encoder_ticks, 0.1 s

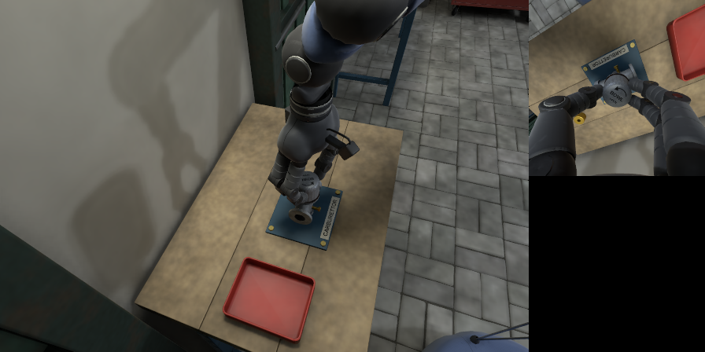R joints 130 21 -118 106 -69 32 104, 715 -45 111, 0 -1 -100, 38 92 -1, 38, tips 0 -32 176, 15 28 178, -15 29 178. Torso joints 512. Camera 589 300 599, 33 -52 -79, -89 -45 -8
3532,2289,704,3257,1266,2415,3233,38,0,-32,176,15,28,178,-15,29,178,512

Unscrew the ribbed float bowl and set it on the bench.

3553,2279,677,3258,1297,2428,2967,24,0,-6,167,15,10,172,-15,11,172,513
